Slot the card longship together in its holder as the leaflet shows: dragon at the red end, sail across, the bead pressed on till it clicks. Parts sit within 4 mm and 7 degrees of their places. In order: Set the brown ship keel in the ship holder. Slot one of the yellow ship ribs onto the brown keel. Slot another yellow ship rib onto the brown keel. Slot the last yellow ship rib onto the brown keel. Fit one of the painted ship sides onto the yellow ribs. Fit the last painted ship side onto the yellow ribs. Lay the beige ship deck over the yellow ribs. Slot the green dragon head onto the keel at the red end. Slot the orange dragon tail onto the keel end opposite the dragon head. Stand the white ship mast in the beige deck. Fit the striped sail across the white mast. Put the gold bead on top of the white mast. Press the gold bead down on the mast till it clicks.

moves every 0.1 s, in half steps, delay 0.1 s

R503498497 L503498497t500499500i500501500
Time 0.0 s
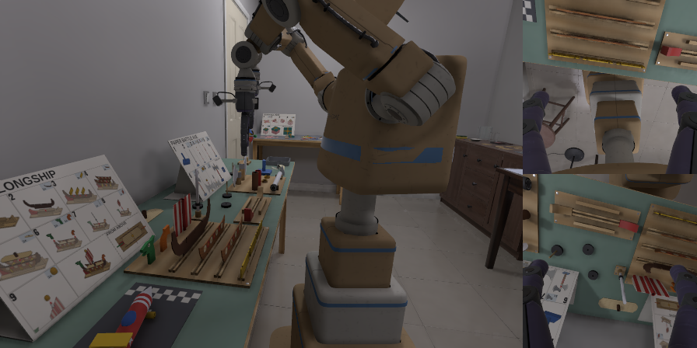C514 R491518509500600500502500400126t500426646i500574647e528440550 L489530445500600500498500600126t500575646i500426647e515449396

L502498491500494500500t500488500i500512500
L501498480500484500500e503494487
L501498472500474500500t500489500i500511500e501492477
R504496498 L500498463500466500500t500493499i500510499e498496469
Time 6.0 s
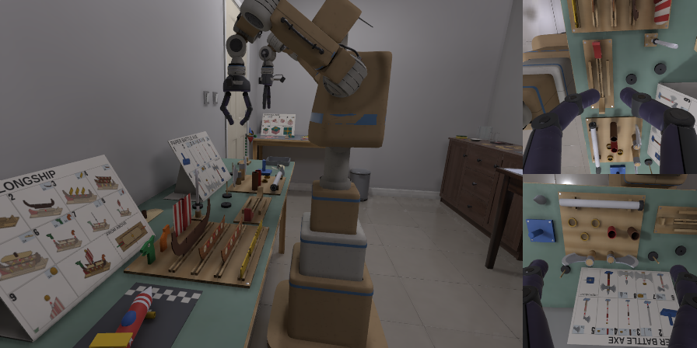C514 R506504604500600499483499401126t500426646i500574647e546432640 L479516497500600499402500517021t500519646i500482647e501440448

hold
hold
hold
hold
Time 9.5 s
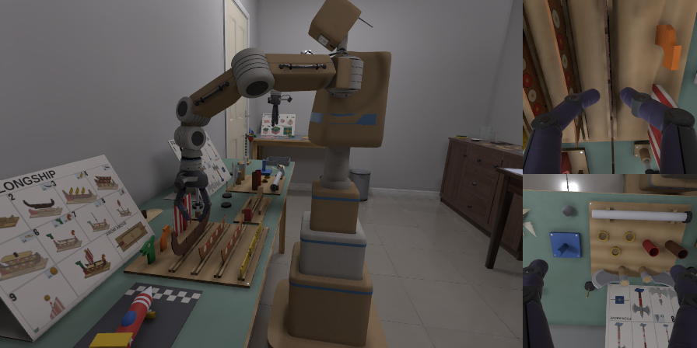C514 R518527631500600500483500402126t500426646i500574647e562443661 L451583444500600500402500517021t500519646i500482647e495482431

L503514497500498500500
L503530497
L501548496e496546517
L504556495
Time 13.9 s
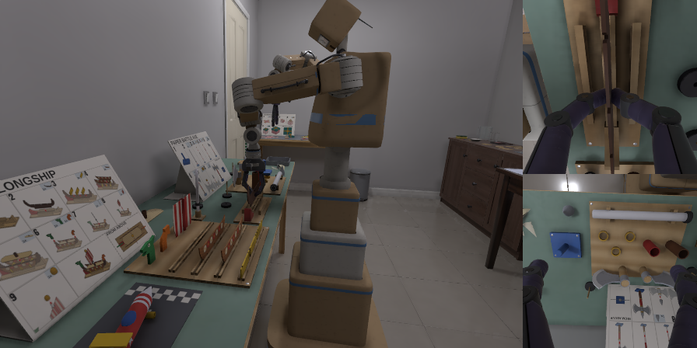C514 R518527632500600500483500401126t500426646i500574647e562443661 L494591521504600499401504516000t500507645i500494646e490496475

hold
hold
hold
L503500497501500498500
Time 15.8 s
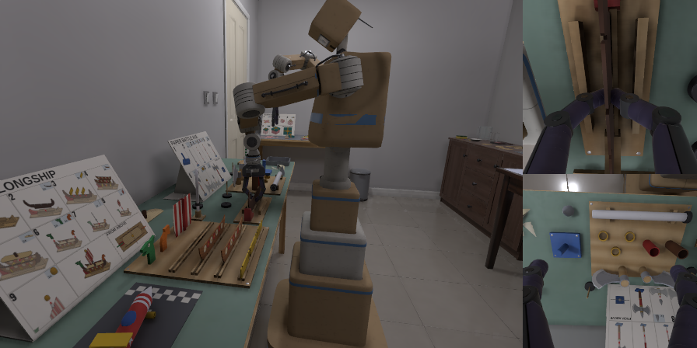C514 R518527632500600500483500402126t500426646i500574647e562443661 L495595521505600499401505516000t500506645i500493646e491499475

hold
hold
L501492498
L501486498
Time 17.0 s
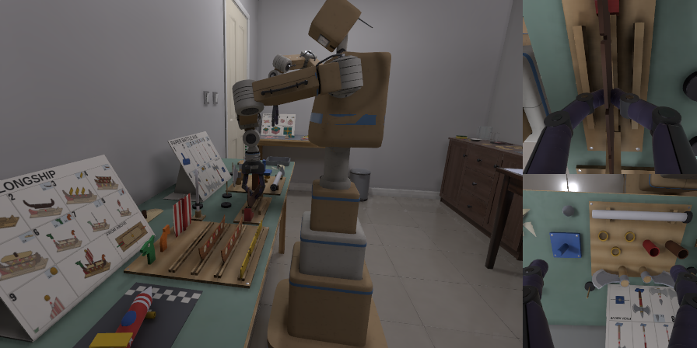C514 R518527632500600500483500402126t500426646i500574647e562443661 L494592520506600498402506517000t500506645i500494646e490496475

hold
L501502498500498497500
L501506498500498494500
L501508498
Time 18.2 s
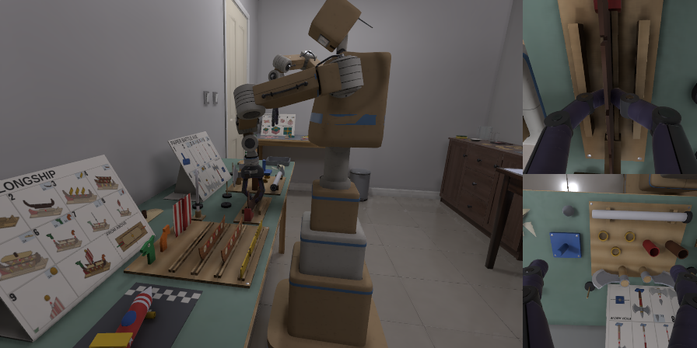C514 R518527632500600500483500402126t500426646i500574647e562443661 L494597521509600498402509516000t500507645i500494646e492500476

L503508497
L500502497
hold
hold
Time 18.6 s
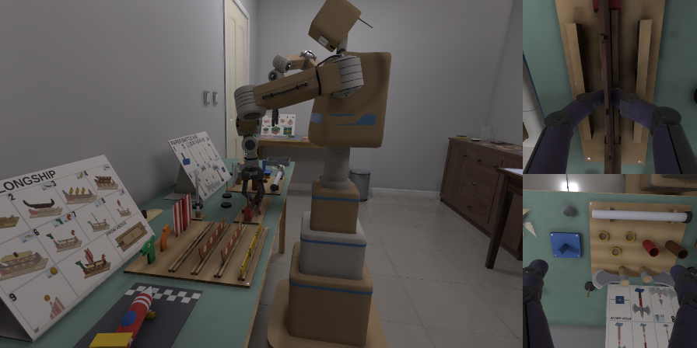C514 R518527632500600500483500402126t500426646i500574647e562443661 L495598521509600498402509516000t500506645i500494646e492500476

Lt500490495i500518491
Lt500499500i500501500
Lt500502500i500498500
Lt500504500i500496500
Lt500510500i500491499
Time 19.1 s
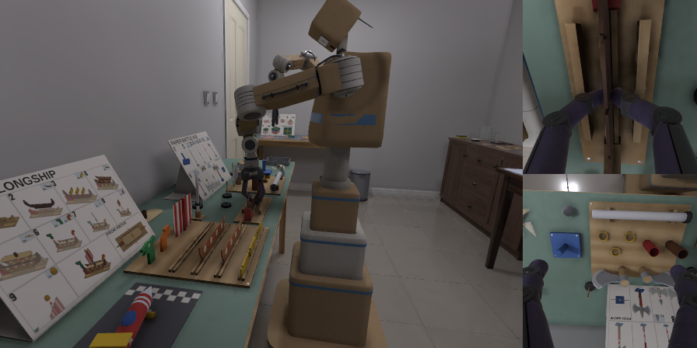C514 R518527632500600500483500402126t500426646i500574647e562443661 L494598521509600498402509516002t500509645i500491647e492500477

Lt500511500i500490499
Lt500507501i500493500
Lt500502501
Li500500501
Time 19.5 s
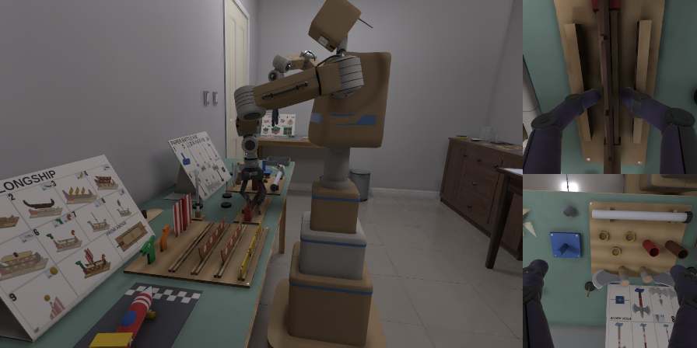C514 R518527632500600500483500402126t500426646i500574647e562443661 L494598521509600498402509516020t500518646i500482646e492500477

hold
hold
hold
hold
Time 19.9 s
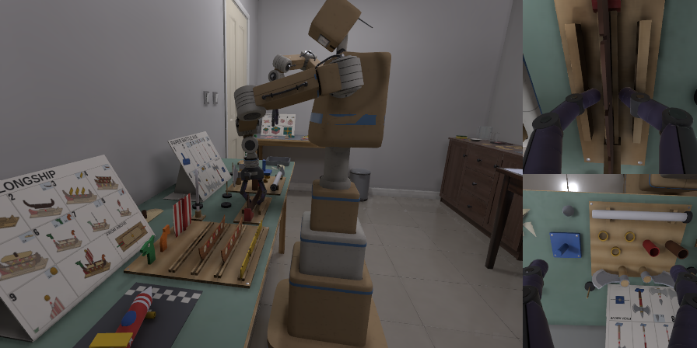C514 R518527632500600500483500402126t500426646i500574647e562443661 L494598520509600498402509516019t500518646i500483647e492500477

L501482498
L503464497e493472496
L503438487
L504418474
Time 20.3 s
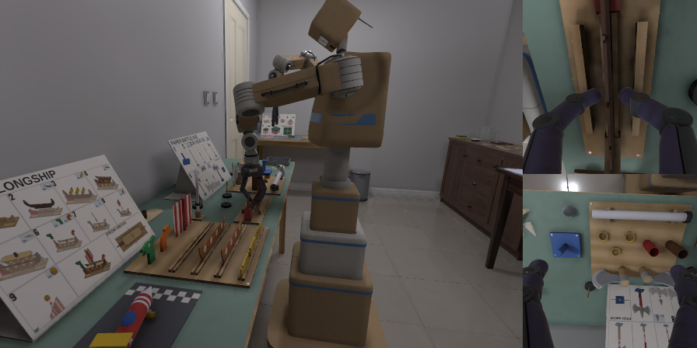C514 R518527632500600500483500402126t500426646i500574647e562443661 L494591520508600498402509516019t500518646i500483647e490495475

L506412450500500503500e485428447
L510422424500500503500e490428423
L513440403500500503500e499450406
L515458391e511478390
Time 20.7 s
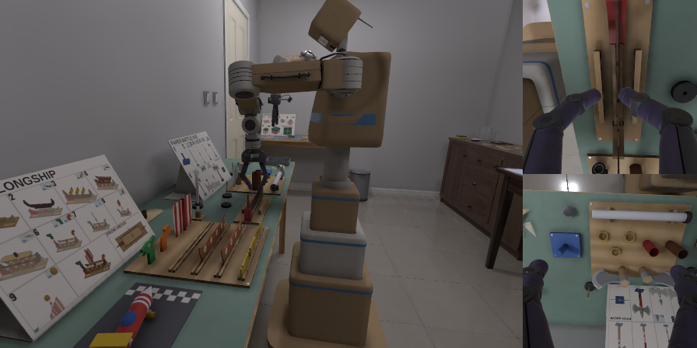C514 R518527632500600500483500402126t500426646i500574647e562443661 L495576506506600499401506516019t500518646i500483647e488483459

L513474384500500503500e520488388
L512490386500500503500
L513502384500500503500
L516516384500500503500
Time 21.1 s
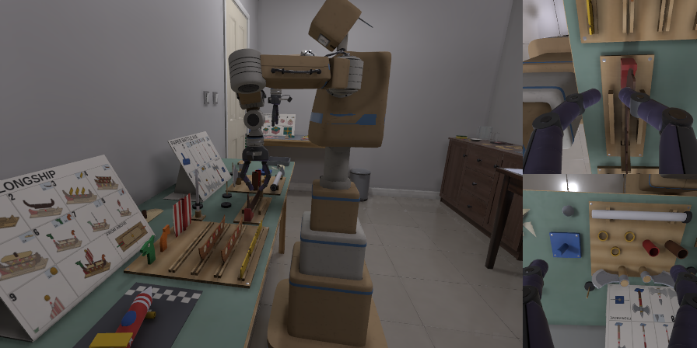C514 R518527632500600499483499402126t500426646i500574647e562443661 L497573482503600500401503516019t500518646i500483647e494481434

L515530388500500503500
L514542396500500503500
L510552416
L508556438500500503500
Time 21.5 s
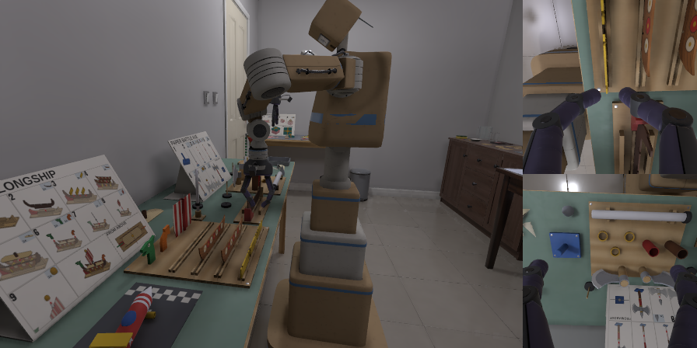C514 R518527631500600500483500402126t500426646i500574647e562443661 L499582461501600501401501516019t500518646i500483647e507486415

L505548464
L503532484
L501514496499498502500
hold
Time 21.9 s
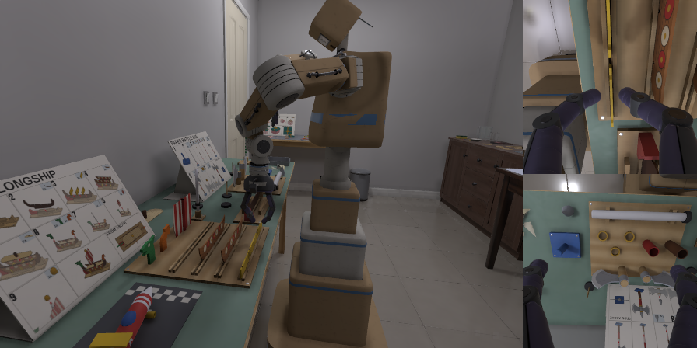C514 R518527631500600500483500402126t500426646i500574647e562443661 L499590456501600500401500516019t500518646i500483647e510490412

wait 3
L502498501
hold
L503498503
hold
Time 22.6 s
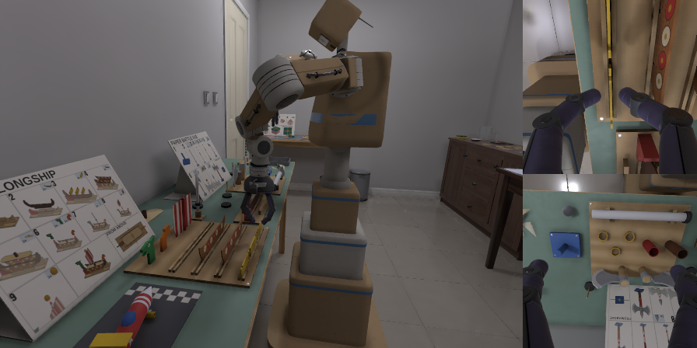C514 R518527631500600500483500402126t500426646i500574647e562443661 L499590456500600500401500515019t500518646i500483647e510490412

hold
hold
L500506500
L500516500
L500530500e490510512
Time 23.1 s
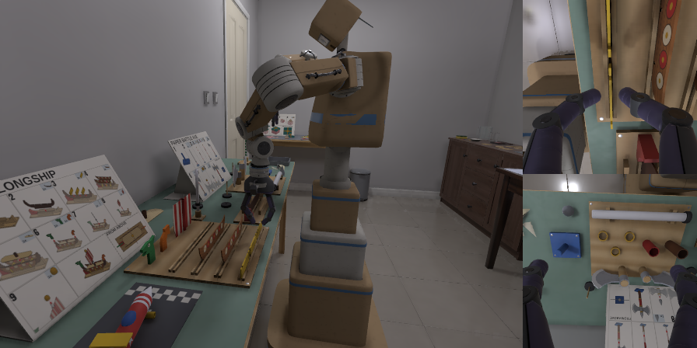C514 R518527631500600500483500402126t500426646i500574647e562443661 L499592456500600500401500515019t500518646i500483647e510491413

L500536500e490512512
L500530500500502500500e494516510
L503518500
hold
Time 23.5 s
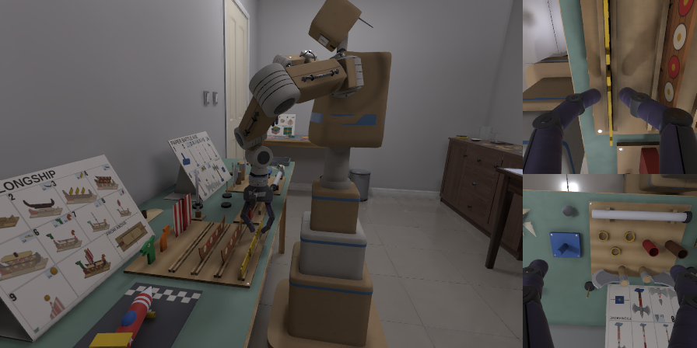C514 R518527631500600500483500402126t500426646i500574647e562443661 L499598456501600500401501516019t500518646i500483647e508494415

L503500500
hold
Lt500495500i500506500
hold
Lt500494500i500506500
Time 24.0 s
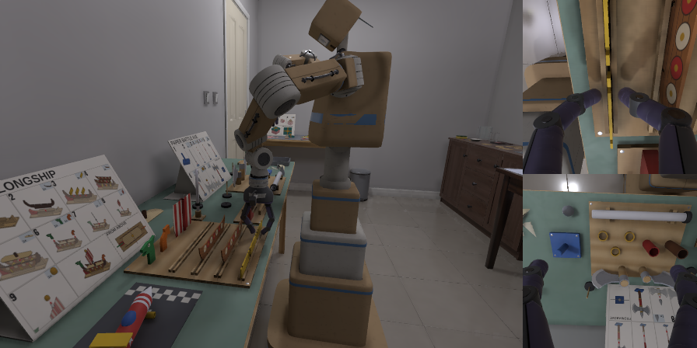C514 R518527631500600500483500402126t500426646i500574647e562443661 L499598456501600500401500516012t500514646i500486647e508494415

Lt500495500i500506500
Lt500495500i500506500
Lt500495500i500506500
Li500503500
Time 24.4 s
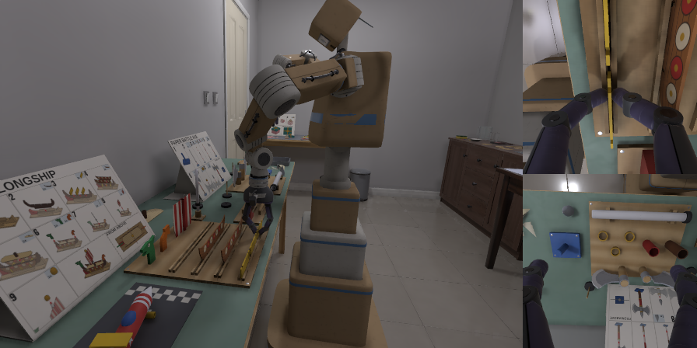C514 R518527631500600500483500402126t500426646i500574647e562443661 L499598456500600500401500516001t500509646i500492647e508494415

Lt500492496i500512494
Lt500485491i500523486
Lt500480488i500531480
hold
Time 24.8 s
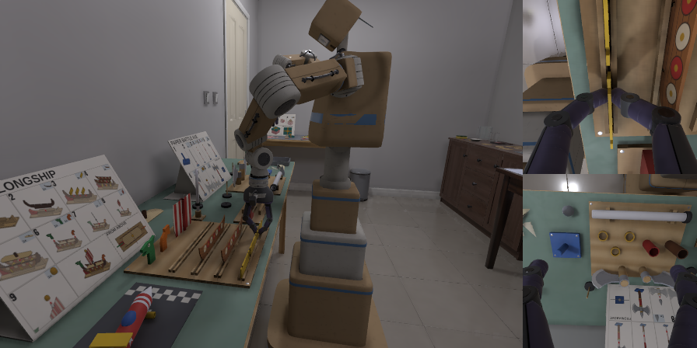C514 R518527631500600500483500402126t500426646i500574647e562443661 L499598456501600500401501516000t500507645i500494646e508494415

hold
L500482500
L502464501
L501436511500506500500
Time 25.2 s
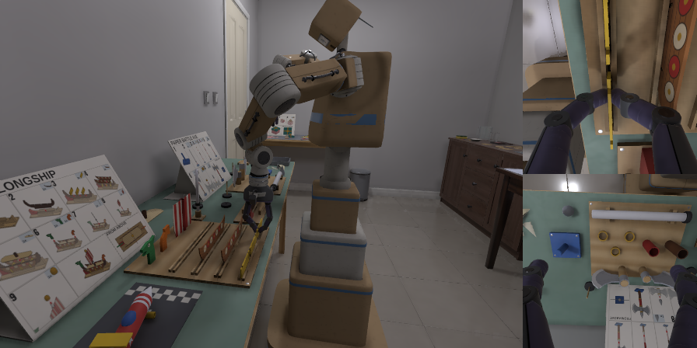C514 R518527631500600500483500402126t500426646i500574647e562443661 L499595456500600500401500516000t500507645i500494646e509492414

L499418523500512500500
L496414541500522500500
L496424557500532500500
L493440566498538499500
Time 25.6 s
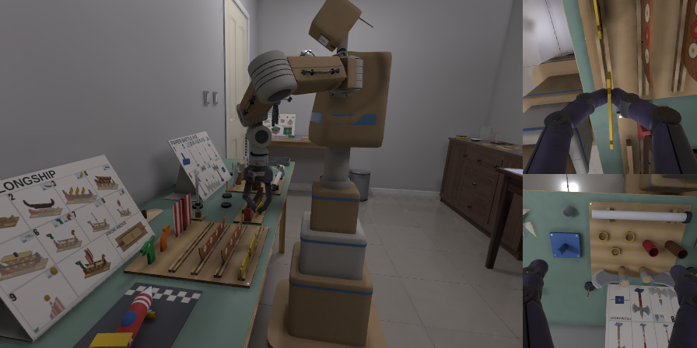C514 R518527631500600500483500402126t500426646i500574647e562443661 L498579464500600501405500531000t500507645i500494646e505484417

L495454567498538499500e451470563
L494466569501538498500e454470569
L495474567501538498500e460464568
L494480569501538498500e464472572
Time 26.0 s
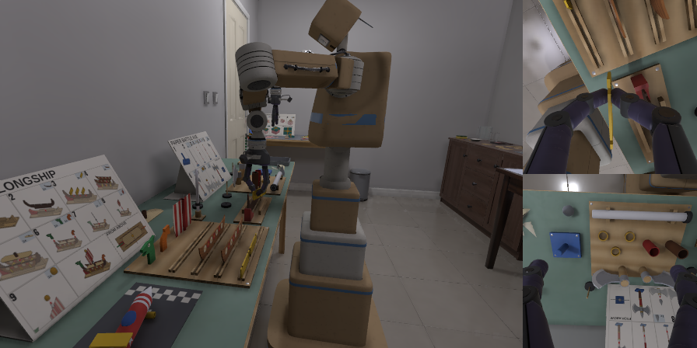C514 R518527631500600500483500401126t500426646i500574647e562443661 L497571478501600500417500556000t500507645i500494646e496478431

L492486567500538500500e468484570
L493490566502538501500e476496567
L495492567503540500500e479494564
L495496567503540500500
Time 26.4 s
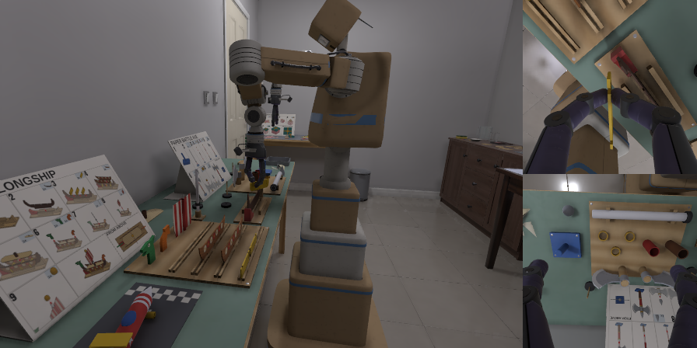C514 R518527632500600500483500402126t500426646i500574647e562443661 L495569492501600500436500577000t500507645i500494646e490475446

L493500566503538500500
L493502566502538501500
L493504566502536501500
L495506564500536500500
